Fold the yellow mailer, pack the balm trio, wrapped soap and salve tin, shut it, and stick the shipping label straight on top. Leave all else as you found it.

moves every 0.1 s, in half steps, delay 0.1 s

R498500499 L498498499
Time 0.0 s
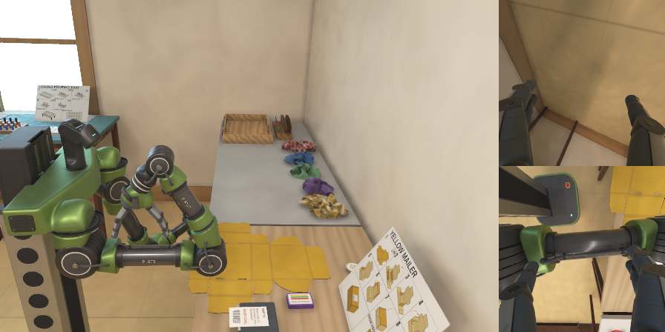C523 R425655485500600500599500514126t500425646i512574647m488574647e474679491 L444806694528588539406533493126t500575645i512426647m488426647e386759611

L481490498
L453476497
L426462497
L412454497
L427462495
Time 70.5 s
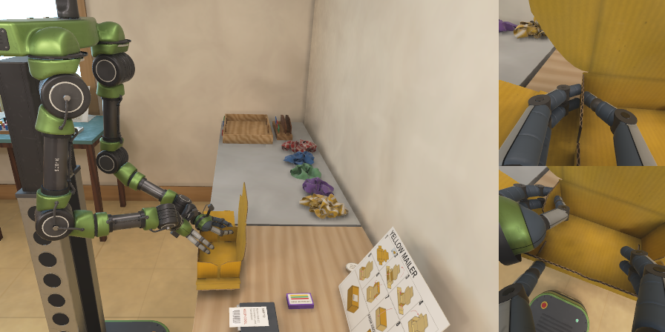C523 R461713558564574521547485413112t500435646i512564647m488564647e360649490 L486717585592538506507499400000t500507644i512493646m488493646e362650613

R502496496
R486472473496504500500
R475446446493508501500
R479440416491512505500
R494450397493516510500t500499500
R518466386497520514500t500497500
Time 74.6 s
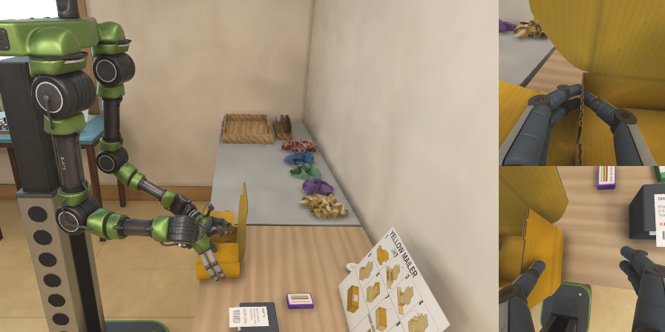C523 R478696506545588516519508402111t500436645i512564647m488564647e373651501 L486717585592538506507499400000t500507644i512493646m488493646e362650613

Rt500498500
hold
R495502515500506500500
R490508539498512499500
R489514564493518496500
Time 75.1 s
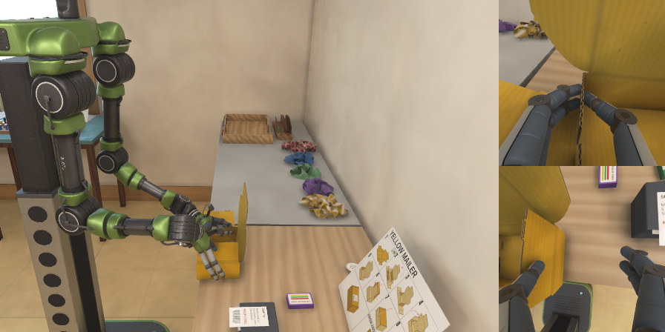C523 R478697507545588516518509402112t500435645i512564647m488564647e373651501 L486717585592538506507499400000t500507644i512493646m488493646e362650613

R499524575486520493500t500499500
R510534576477520489500
R518546569470520483500
R519558556468520478500
R519566538469520472500t500498500
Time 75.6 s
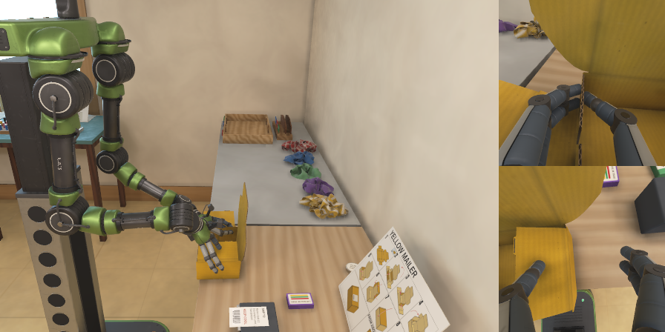C523 R479703521551586497504494400112t500435646i512564647m488564647e366651499 L486717585592538506507499400000t500507644i512493646m488493646e362650613

R518568518471520468500
R517568497475520464500t500499500
R518562482482516464500
R519554474488512470500t500501500
R517540475493508479500t500502501
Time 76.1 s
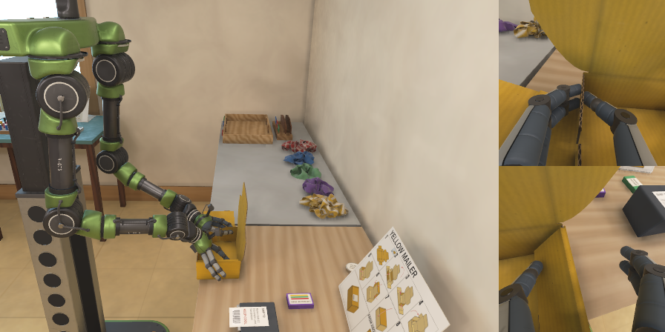C523 R484716522567570475486478403115t500432645i512564647m488564647e364650496 L486717585592538506507499400000t500507644i512493646m488493646e362650613

R512522484t500503501 Lt500478488i500520489m500521488
R506510492t500504501
hold
Rt500504501
R501500498
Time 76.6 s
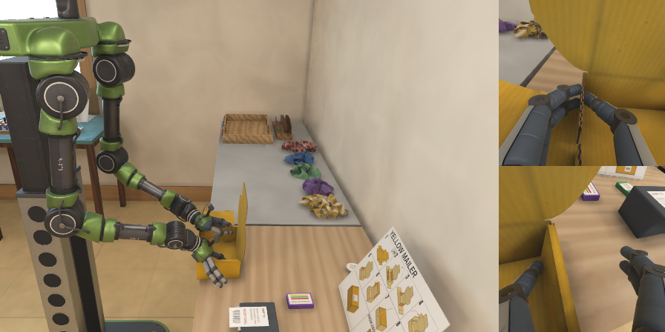C523 R485720520571564471482477404113t500434645i512564647m488564647e365650496 L486717585592538506507499400000t500507644i512493646m488493646e362650613

Rt500501500i500492500m500492500
Ri500480503m500480503
Ri500480502m500480502
Ri500480501m500480501
Rt500511500i500480499m500480499
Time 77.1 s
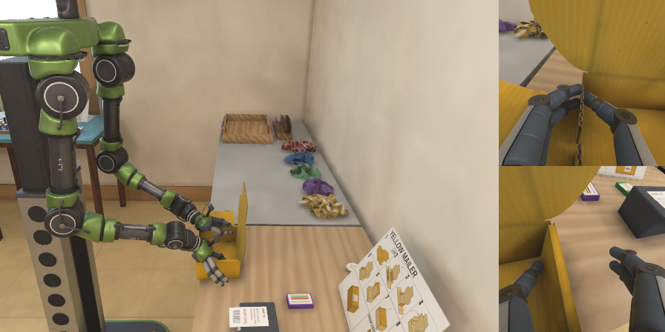C523 R486720520571564471482477404096t500434645i512546649m488546649e365650496 L486717585592538506507499400000t500507644i512493646m488493646e362650613

Rt500518501i500480498m500480498
Ri500481497m500481497
Ri500481495m500481495
Ri500482494m500482494
Rt500505501i500482493m500482493
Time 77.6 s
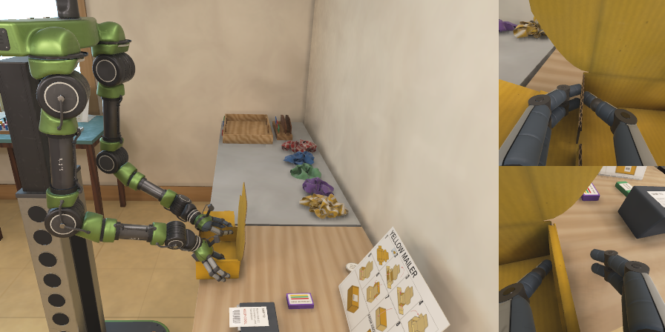C523 R486720520571564471482477404053t500448646i512518645m488518645e365650496 L486717585592538506507499400000t500507644i512493646m488493646e362650613

Ri500483492m500483492
Ri500484491m500484491
Ri500485490m500485490
Ri500487490m500487490
hold
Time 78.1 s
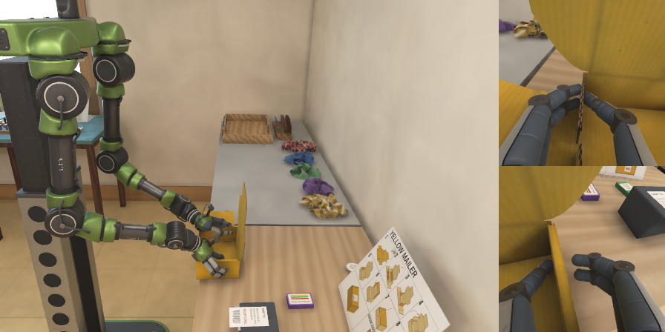C523 R486720520571564471482477404027t500449646i512493632m488494632e365650496 L486717585592538506507499400000t500507644i512493646m488493646e362650613

Rt500515499
Rt500517499i500498498m500498498
hold
hold
Ri500499499m500499499
Ri500498498
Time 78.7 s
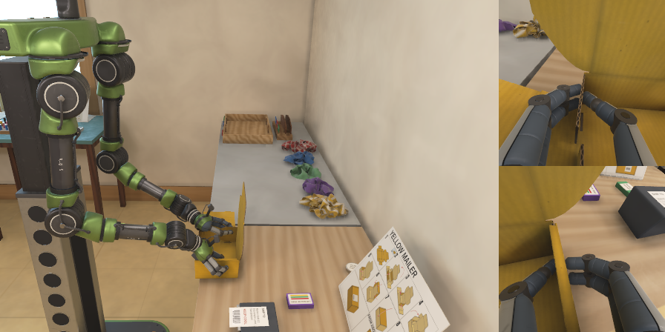C523 R486720520571564471483477404013t500457646i512488627m488488627e365650496 L486717585592538506507499400000t500507644i512493646m488493646e362650613

Ri500498497m500498498
Ri500497497m500497498
Ri500497497m500496497
Ri500496497
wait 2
R501502498500498500500i500500501m500501500
R503504499500494500500
R503508499499492502500
R503508499499492502500i500499499m500499499
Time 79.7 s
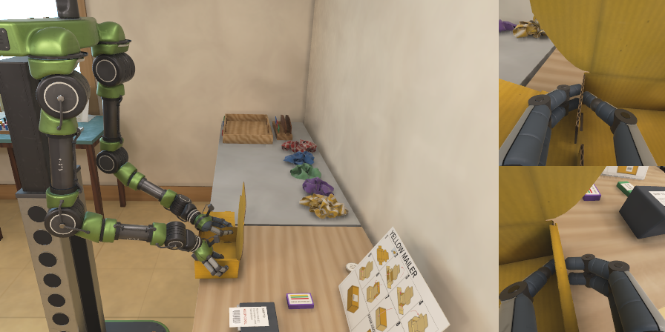C523 R486720520571564473484477404013t500458646i512487627m488488627e365650496 L486717585592538506506499400000t500507644i512493646m488493646e362650613

R503510499499494497500i500498498m500498499
R500510500501496494500i500497497m500497499
R499510502500498491500
R498510504500500491500
R498512504500500491500i500498498m500499499
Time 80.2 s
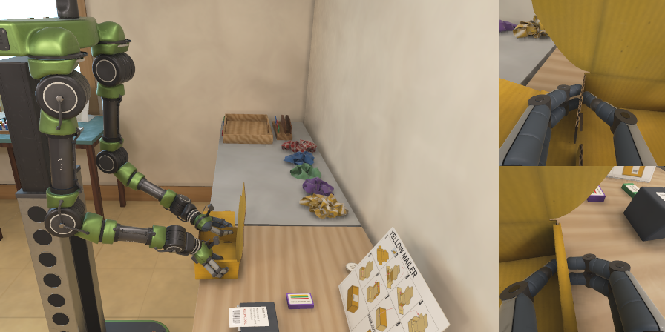C523 R486722520574563476488478403012t500459646i512488627m488487627e365650497 L486717584592538506507499400000t500507644i512493646m488493646e362650613

R498516504501500489500i500497498
R497518505500502487500m500498498
R496520505498502486500m500496497
R496522505
hold
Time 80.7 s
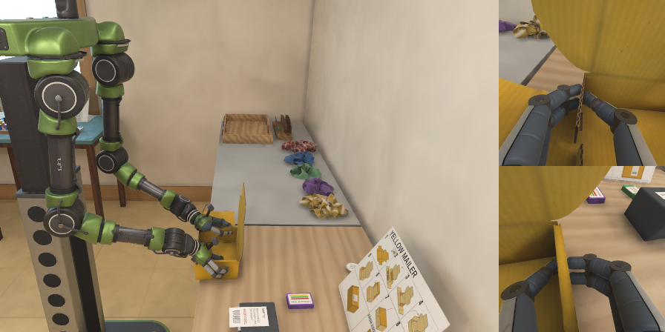C523 R486722520576561478487481403011t500460646i512489628m488488627e365650497 L486717584592538506507500400000t500507644i512493646m488493646e362650613

R497518505495500488500
R497516505494500490500
R498512504494500495500
R498510504493500496500
R499510502
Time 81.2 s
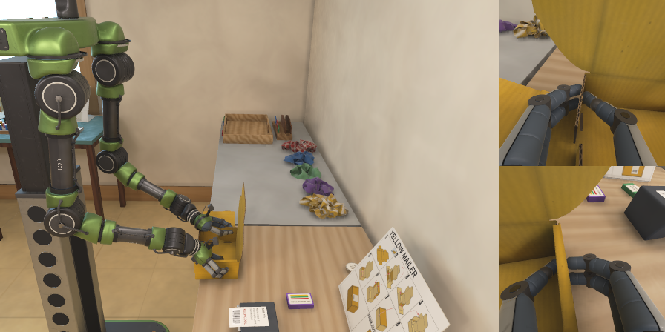C523 R486722520575562477487480403011t500460646i512489627m488488627e365650497 L486717584592538506507499400000t500507644i512493646m488493646e362650613

hold
hold
Lt500479488i500519490m500522487
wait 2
R497508501496500500500
R498504499496500505500
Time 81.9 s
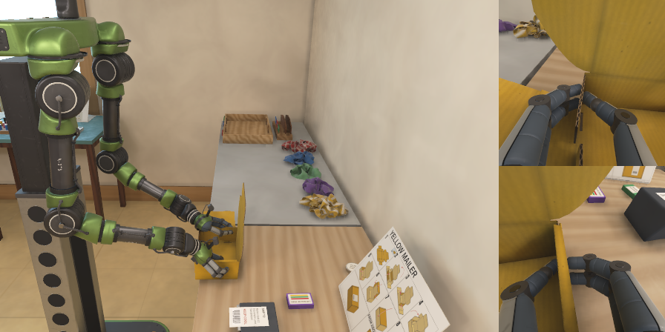C523 R486722520575562477488479403011t500460646i512489628m488488627e365650497 L486717584592538506507499400000t500507644i512493646m488493646e362650613

R499500497496502507500
R499498497496502507500m500497498
R499498497
R499498497496500503500m500498498
hold
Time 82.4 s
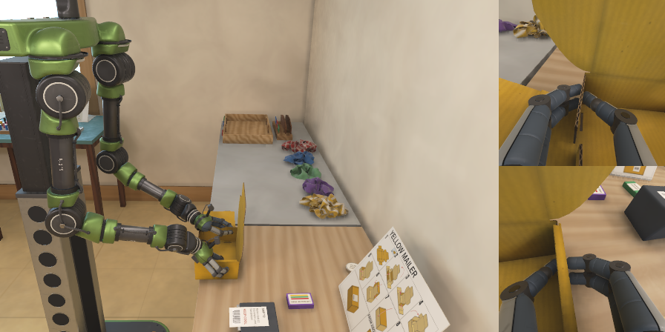C523 R486722520572565476488478403012t500459646i512488627m488488627e366651497 L486717584592538506507499400000t500507644i512493646m488493646e362650613

hold
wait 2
Rt500519500
hold
hold
Ri500496497
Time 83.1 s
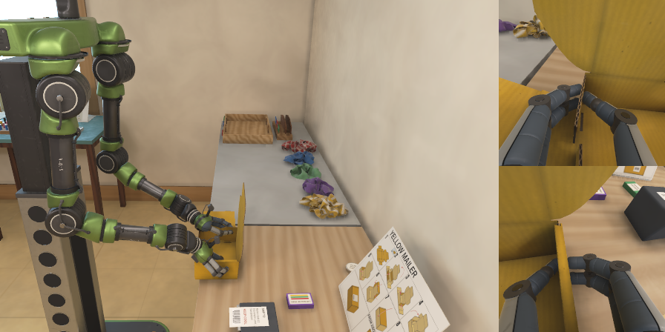C523 R486721520572565476489477403011t500461647i512489628m488488627e366650497 L486717585592538506507499400000t500507644i512493646m488493646e362650613

Ri500495496
hold
Rm500497498
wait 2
R502504496497500501500t500510499i500496497
R504506497499498502500m500498498
R504508497498496504500m500498499
R503508499499494502500
R503512499498496499500
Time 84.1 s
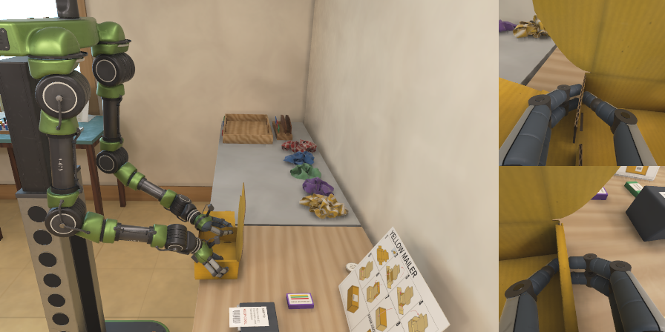C523 R486721520572566478491478403011t500461648i512490628m488489628e366650497 L486717584592538506507499400000t500507644i512493646m488493646e362650613

R502514501498498495500t500508500i500497498
R501516503498500490500
R499518502498502490500
R498520504499502488500
R498522504497502488500
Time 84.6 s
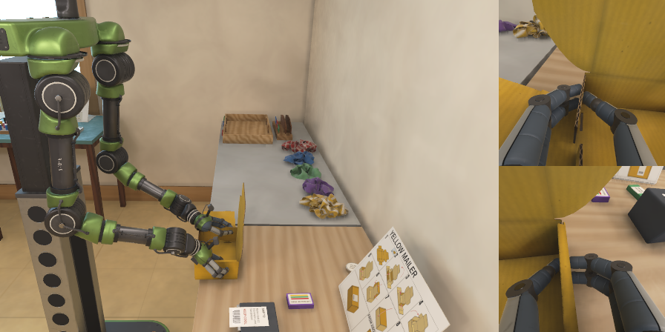C523 R486722521575563480492479403010t500463648i512491629m488489628e365650497 L486717584592538506507499400000t500507644i512493646m488493646e362650613

R498526504498502486500i500497498
R497528505497502483500
R497530505495502482500t500507499
R497528505
R499524506494500486500
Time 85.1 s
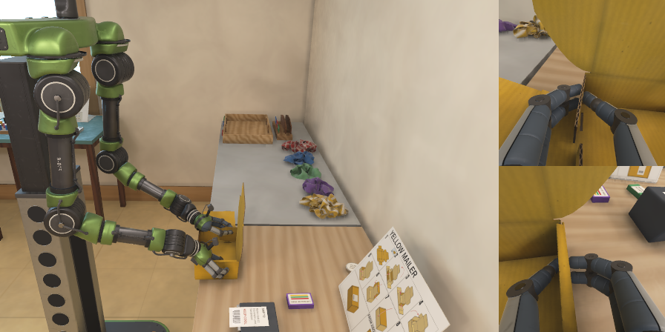C523 R486722521576562481491481402010t500463648i512491629m488489629e366650497 L486717584592538506507499400000t500507644i512493646m488493646e362650613

R496522507497502492500
R498520508502504496500t500507499
R500512504495500493500
R501510503493502492500
Rt500506500i500497498
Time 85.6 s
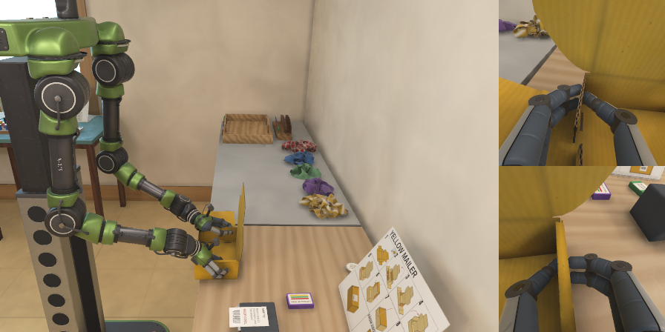C523 R486723521574564482493480402010t500462647i512490628m488489628e366651497 L486717584592538506507499400000t500507644i512493646m488493646e362651613

hold
Rm500499499
hold
hold
R500508500494502499500
R500506500495502502500
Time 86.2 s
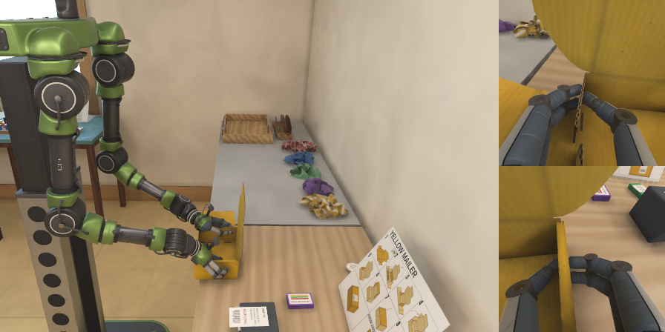C523 R486722521575564481493480402011t500462648i512490629m488489629e366651497 L486717584592538506507499400000t500507644i512494646m488493646e362650613

R503502499493504505500 Li500518491m500523487
R502500496495504506500
R502498496
R502500496496502503500
hold
